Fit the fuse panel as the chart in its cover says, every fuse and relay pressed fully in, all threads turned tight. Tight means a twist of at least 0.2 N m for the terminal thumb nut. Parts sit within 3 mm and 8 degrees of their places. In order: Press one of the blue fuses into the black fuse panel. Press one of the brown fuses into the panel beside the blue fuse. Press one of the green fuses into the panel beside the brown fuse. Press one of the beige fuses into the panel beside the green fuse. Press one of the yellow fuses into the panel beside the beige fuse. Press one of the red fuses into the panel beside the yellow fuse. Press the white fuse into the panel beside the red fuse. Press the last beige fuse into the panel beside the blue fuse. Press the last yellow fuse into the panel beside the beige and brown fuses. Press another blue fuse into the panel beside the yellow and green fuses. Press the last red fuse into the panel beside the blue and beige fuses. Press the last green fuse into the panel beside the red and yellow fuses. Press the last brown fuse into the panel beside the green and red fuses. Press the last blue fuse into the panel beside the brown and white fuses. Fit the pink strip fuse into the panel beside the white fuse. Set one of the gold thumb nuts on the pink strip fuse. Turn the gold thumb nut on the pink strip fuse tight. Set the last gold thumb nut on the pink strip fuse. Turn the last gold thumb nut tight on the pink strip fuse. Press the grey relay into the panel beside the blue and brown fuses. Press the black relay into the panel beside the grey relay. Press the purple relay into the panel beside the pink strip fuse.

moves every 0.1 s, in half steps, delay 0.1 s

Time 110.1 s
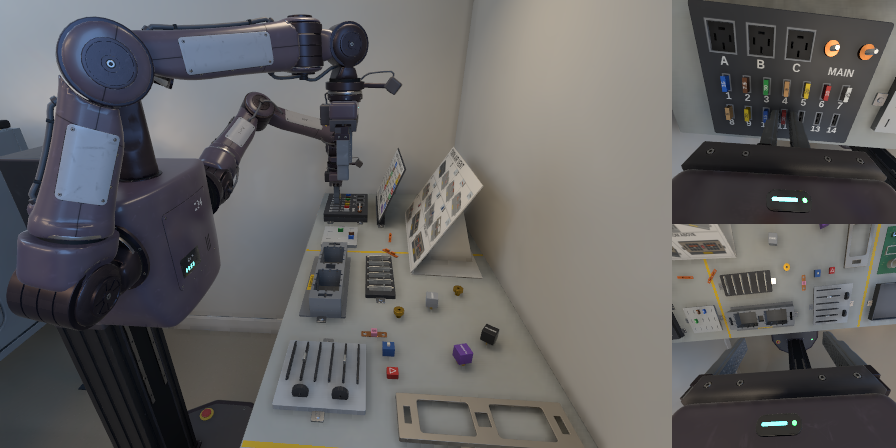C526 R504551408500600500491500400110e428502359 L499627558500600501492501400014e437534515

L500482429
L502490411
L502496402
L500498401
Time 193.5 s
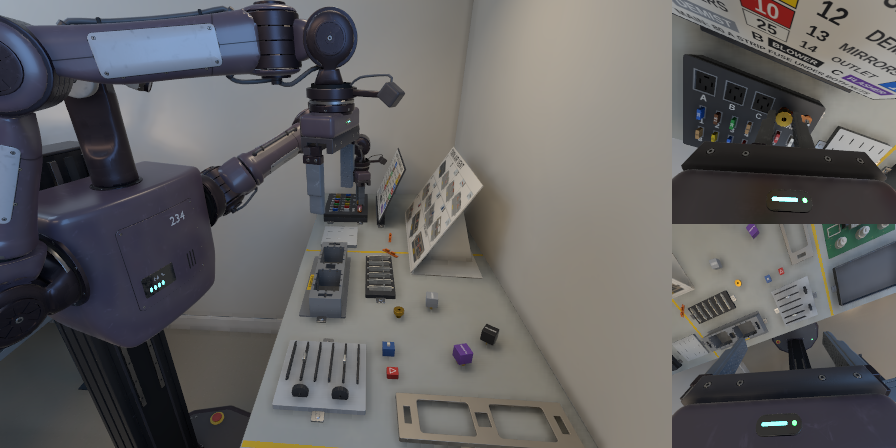C526 R498551370500600500462500407110e411502344 L521623545500600500519500402023e482542479

hold
L496496499500500500510
L496496499500500500507
hold
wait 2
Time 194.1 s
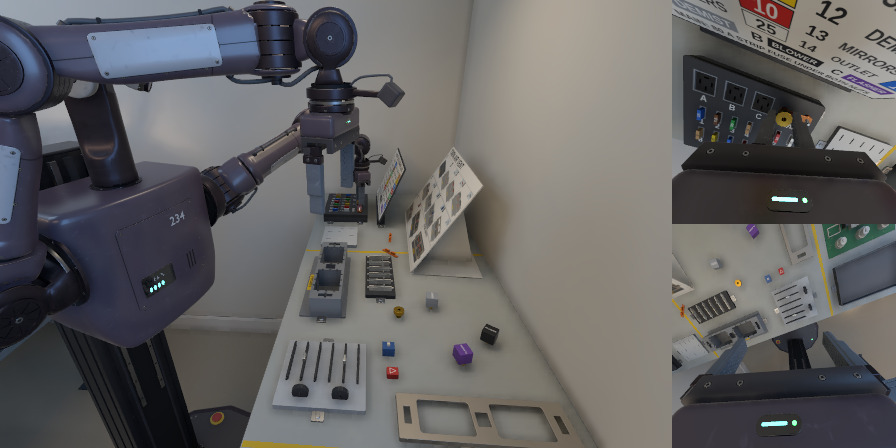C526 R498551370500600500462500407110e411502344 L521623545500600500519500402023e482542479

hold
L497498497500494500500
L497498497500466500500
L497498497500436500500
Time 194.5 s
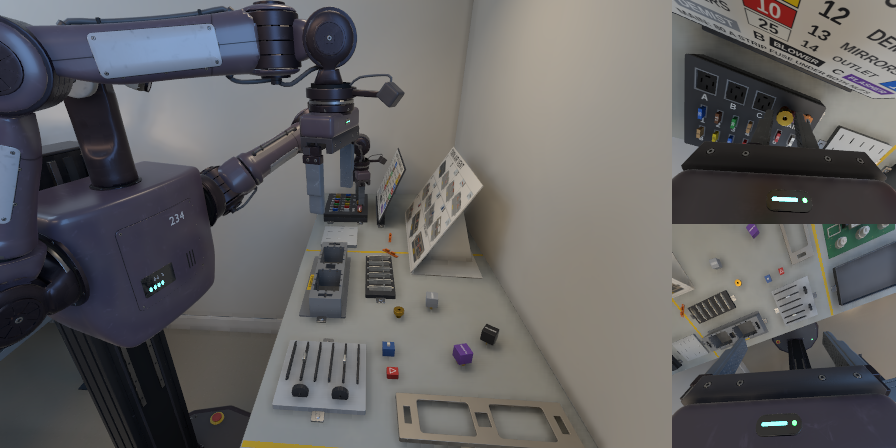C526 R498551370500600500463500407110e412502344 L521623545500600500521500402030e482542480

L497498497501414499500
L497498497501400499500
L496496499500396500500
L496498499500396500500
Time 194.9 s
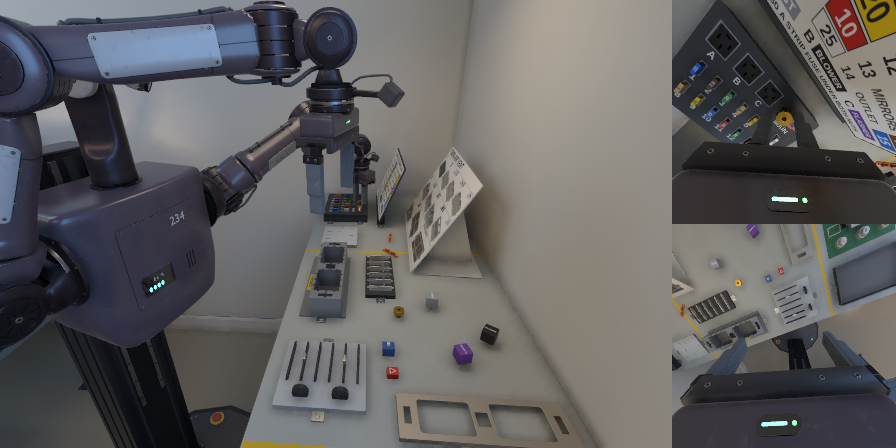C526 R498551370500600500463500407110e412502344 L521623545500600501573501432030e480537479

L497498497500396500500
L497498497500396500500
L499498499501396499500
L497496500501396499500
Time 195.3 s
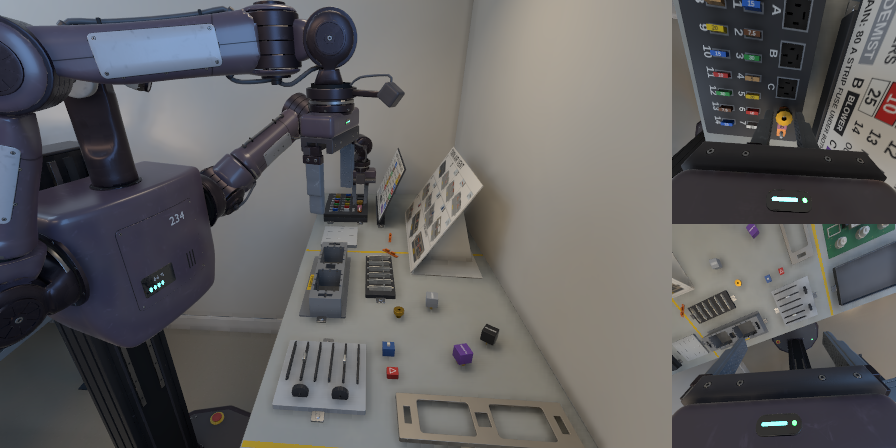C526 R498551370500600500462500407110e412502344 L521623545499600500600501505030e476533479

L496496499500396500500
L497498497500396500500
L499498499501396499500
L497498500501396499500
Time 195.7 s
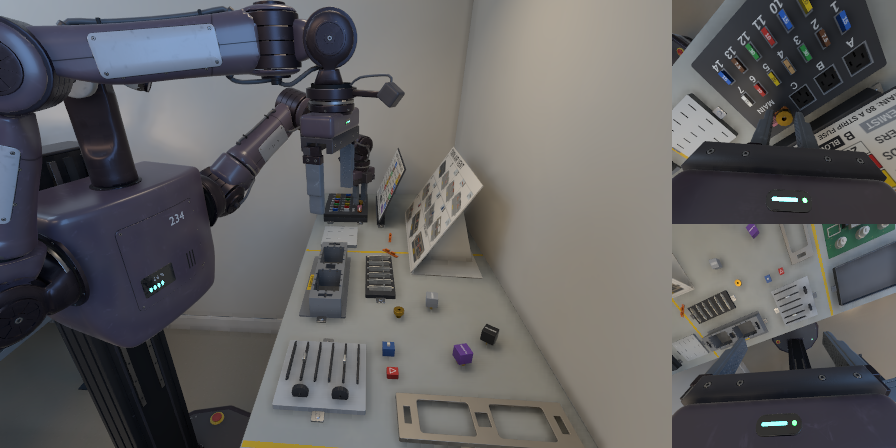C526 R498551370500600500462500407110e412502344 L521623545499600500567501574030e472529481

L496496499500396500500
L496498499500396500500
L497498500500398500500
L499498499500396500500
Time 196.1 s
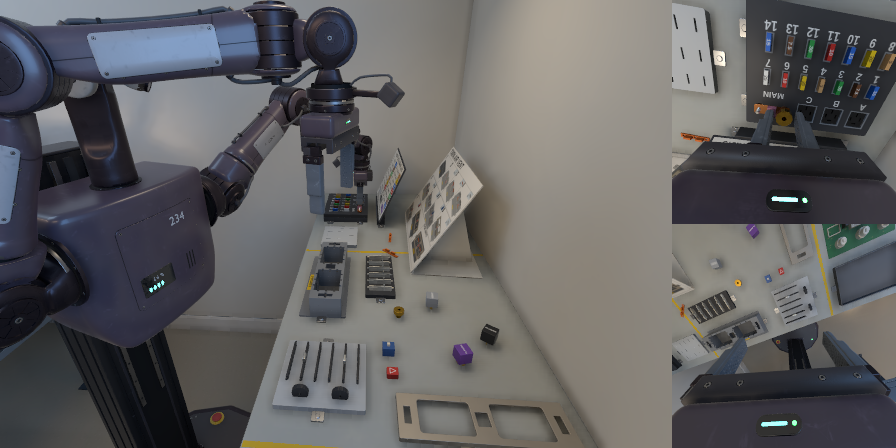C526 R498551370500600500462500407110e412502344 L521623545500600500494500600030e468527483

L499498499500396500500
L497498500501396501500
L496498499501396501500
L496498499500396500500
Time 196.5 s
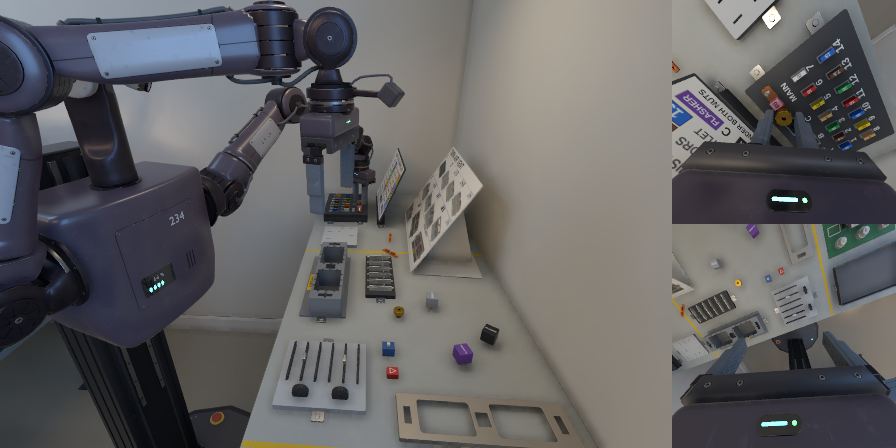C526 R498551370500600500462500407110e412502344 L521623545500600499424500565030e465528486

L497496500501396499500
L497496500500396500500
L497498497500396500500
L497498497500396500500
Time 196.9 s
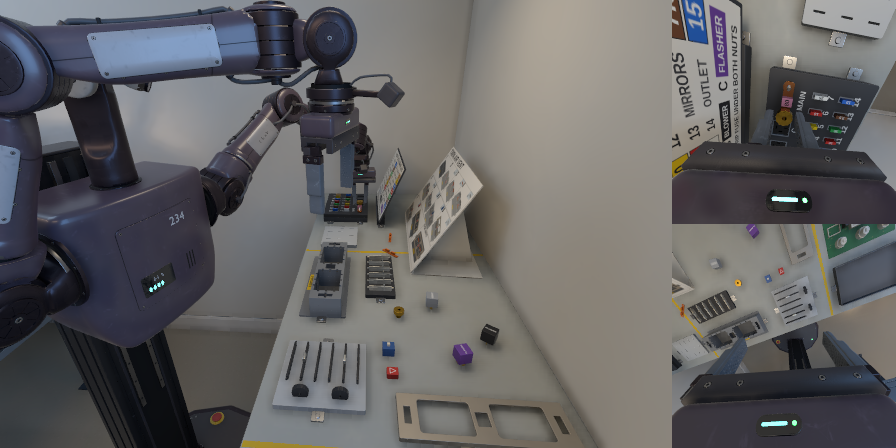C526 R498551370500600500462500407110e412502344 L521623545501600500400501492030e462530490

L497498500500396500500
L496498499500398500500
L496498499500408500500
L496498499500424500470
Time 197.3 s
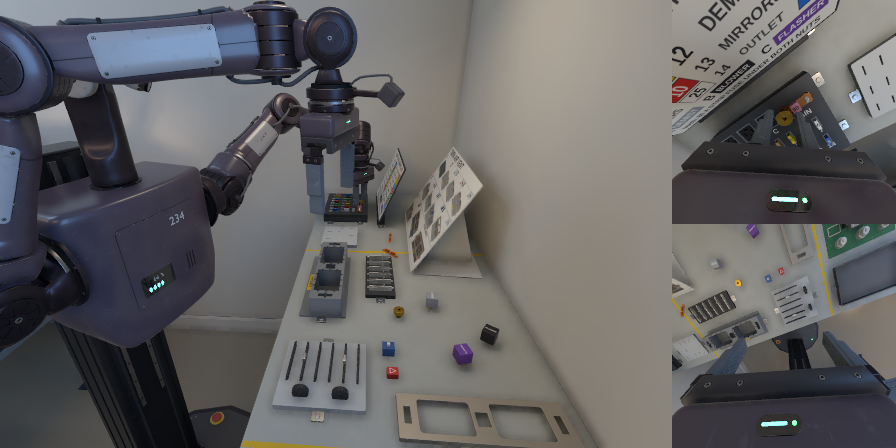C526 R498551370500600500462500407110e412502344 L521623545501600500443501418030e460536495

L497498497500456500500
L497498497500484500500
hold
hold
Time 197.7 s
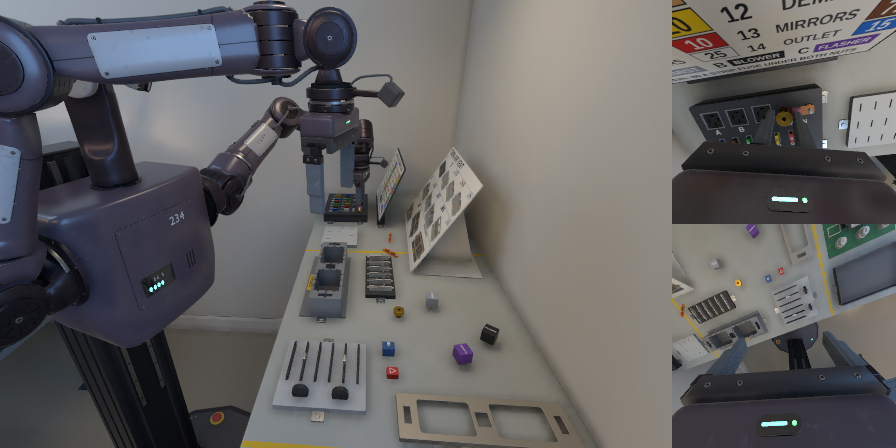C526 R498551370500600500462500407110e412502344 L521623545501600500468500405023e460537496

hold
L496498499500506500500
L496498499500534500500e510490487
L496498499500566500500
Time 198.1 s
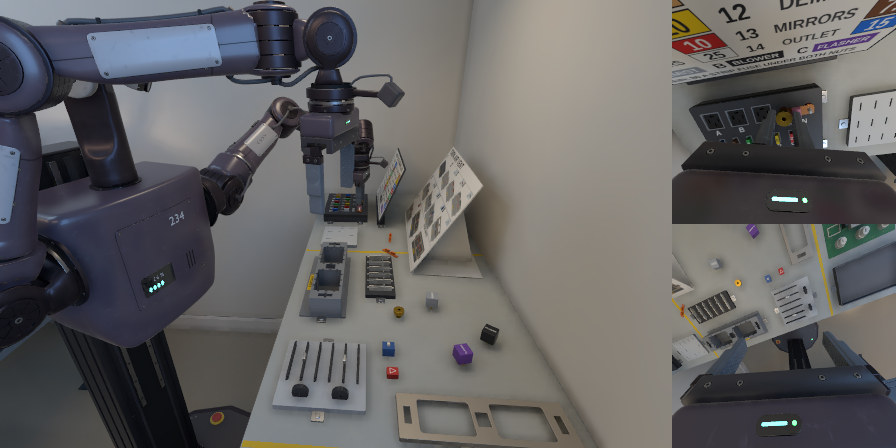C526 R498551370500600500462500407110e412502344 L521623545501600500464500407023e460537496

L496498499501588501500
L496498499501600501500
L497498500500604500500
L497498500500604500500
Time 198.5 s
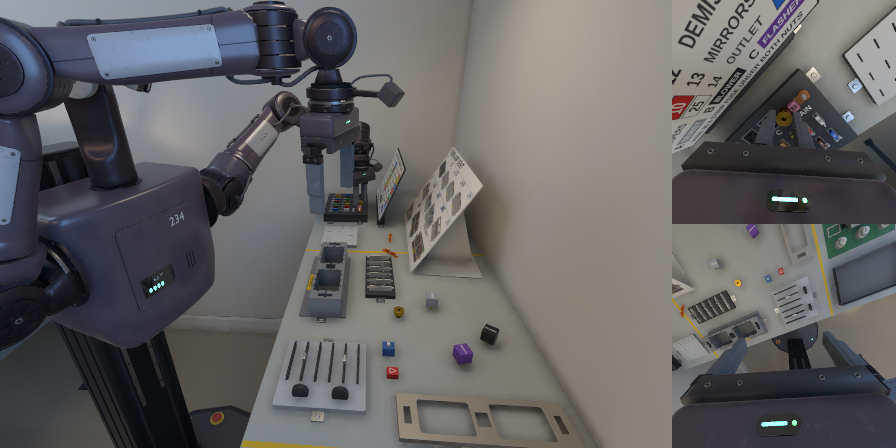C526 R498551370500600500462500407110e412502344 L521623545501600500413500450023e461533492

L497498500500604500500
L497498500501604499500
L497498500501604499500
L497498500501604499500
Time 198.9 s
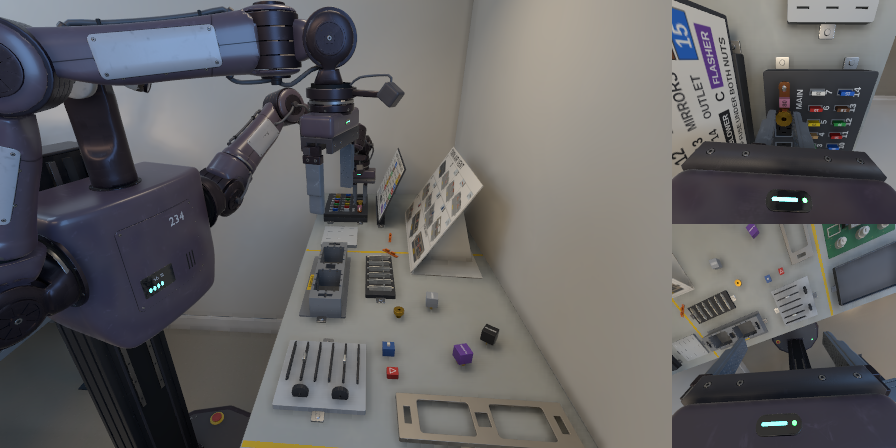C526 R498551370500600500463500407110e412502344 L521623545500600499404500527023e463529489

L497496500501606499500
L497496500501604499500
L497496500501604499500
L499496499501604499500
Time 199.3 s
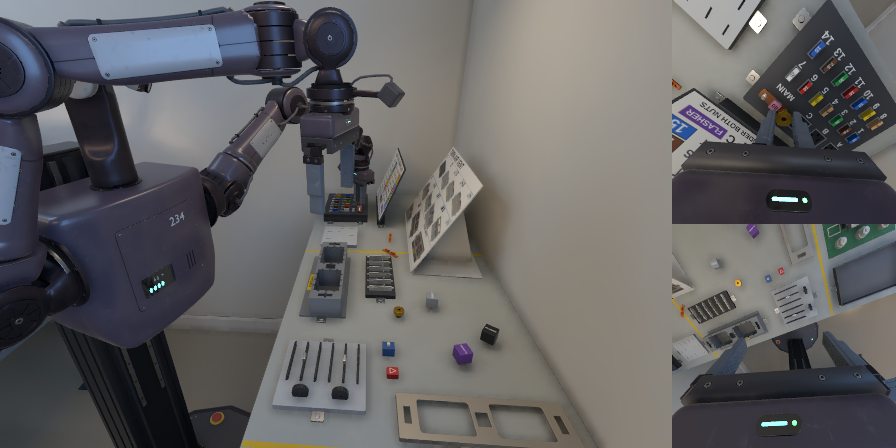C526 R498551370500600500463500407110e412502344 L521623545500600499452500588023e465528485

L499496499500604500500
L499496499500604500500
L499496499500604500500
L499496499500604500500
